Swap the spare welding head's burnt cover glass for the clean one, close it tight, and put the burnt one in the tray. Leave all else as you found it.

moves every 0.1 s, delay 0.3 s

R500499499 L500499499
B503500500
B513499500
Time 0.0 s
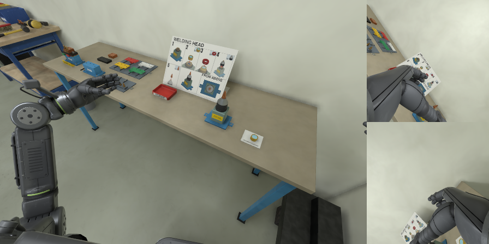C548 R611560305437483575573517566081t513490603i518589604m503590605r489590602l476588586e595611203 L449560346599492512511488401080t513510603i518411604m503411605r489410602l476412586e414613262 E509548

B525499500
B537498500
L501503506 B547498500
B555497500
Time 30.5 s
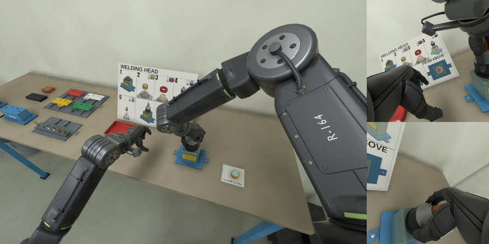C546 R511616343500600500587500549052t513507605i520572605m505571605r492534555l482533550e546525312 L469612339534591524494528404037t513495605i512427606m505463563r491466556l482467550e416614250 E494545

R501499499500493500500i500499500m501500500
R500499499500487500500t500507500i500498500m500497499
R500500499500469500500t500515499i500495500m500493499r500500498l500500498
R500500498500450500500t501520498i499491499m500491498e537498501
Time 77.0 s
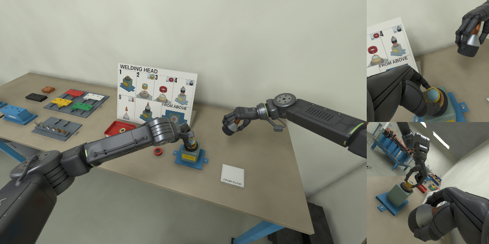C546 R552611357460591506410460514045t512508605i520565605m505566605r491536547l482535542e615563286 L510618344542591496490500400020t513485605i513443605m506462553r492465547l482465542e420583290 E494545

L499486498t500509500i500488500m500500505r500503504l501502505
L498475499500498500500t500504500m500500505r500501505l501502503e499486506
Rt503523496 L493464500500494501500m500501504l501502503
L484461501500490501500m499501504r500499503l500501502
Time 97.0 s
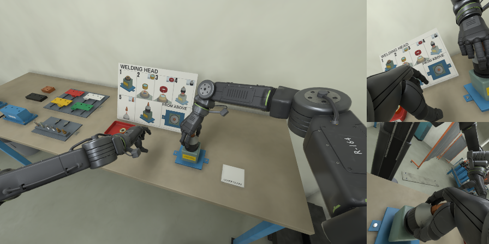C546 R511615343500600500429500429049t513508605i520569605m505569605r491534555l482533550e578553313 L469611338534591524494528404039t513496604i513425605m506464562r492466556l482467550e388575264 E494545

R501500499501530500500t501517498i499494499m500492498r500500497l500500498e523492492
R501500499501550500500t502519498i499492499m500492498l501500498
R501499499501565500500t502519497i499489499m500490498l501500498
R501499499500570501500m500490498r500500498l501501498e530464484
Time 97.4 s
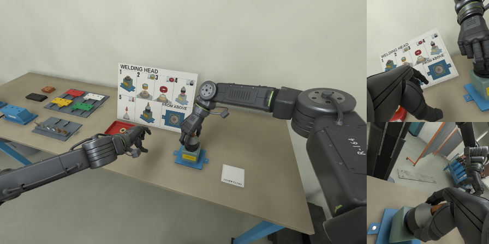C546 R511615343500600500423500437047t512509604i520568605m505568605r491534555l482533550e580553312 L469611338534591524494528404039t513496604i513425605m506464562r492466556l482467550e388575264 E494545

R500499499500560502500r500500498
R500499498500547502500r500500498l500500498
R500499498500537502500
R500499498500532501500t503519497r500500498l500500498e475451500
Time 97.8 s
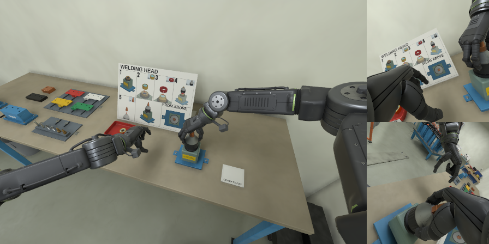C546 R511616344502600500400502500045t512510604i521568605m505568605r491534552l483533547e590547308 L469611338534591524494528404039t513496604i513425605m506464562r492466556l482467550e388575265 E494545

R500500496499533500500e487476500
R500500496499542500500e507513500
R500500498499554500500r500501498l500501499e513537503
R501498500501565500500
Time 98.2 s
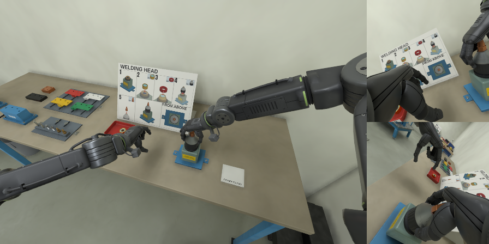C546 R511616343500600500410500543045t512509604i521567605m505567605r492534550l482533545e588530307 L469611338534591524494528404039t513496604i513425605m506464562r492466556l482467550e388575265 E494545

R501498500502571501500t508518498m500489498l500501499e481530514
R500499499502574500500e460514519
R499499499501575500500e440491520
R499499498501575499500e423474517
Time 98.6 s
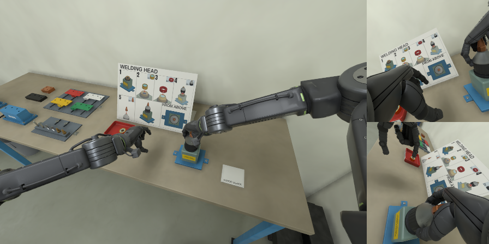C546 R511616343501600498448502585045t511511604i521568605m505568605r492535548l482534544e589536307 L469611338534591524494528404039t513496604i513425605m506464562r492466556l482467550e388575264 E494545

R499499498501575498500e414465510
R499499498501575498500e412464501
R499499498500572498500t502519497i498489498r500501499e418470494
R499498499500554499500e440482493
